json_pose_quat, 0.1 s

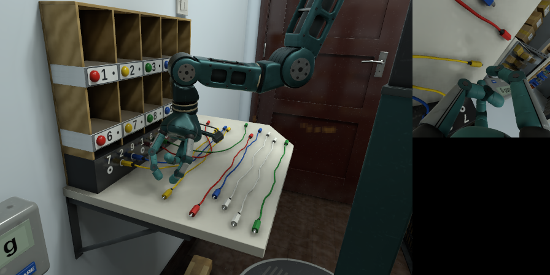R 268 372 49, -18 53 -83, -26 79 56, 30, tips 0 29 107, 17 10 153, -18 10 153. Base. Camera -150 751 353, 60 -72 -35, -76 -65 4
{"arm": {"position": [0.268, 0.372, 0.049], "rotation": [0.047, 0.153, -0.944, -0.289], "gripper": 0.030, "thumb": [0.000, 0.029, 0.107], "index": [0.017, 0.010, 0.153], "middle": [-0.018, 0.010, 0.153]}, "base": [0.000, 0.000, 0.000]}

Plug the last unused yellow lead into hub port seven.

{"arm": {"position": [0.268, 0.369, 0.039], "rotation": [0.050, 0.161, -0.946, -0.276], "index": [0.017, 0.010, 0.152]}}
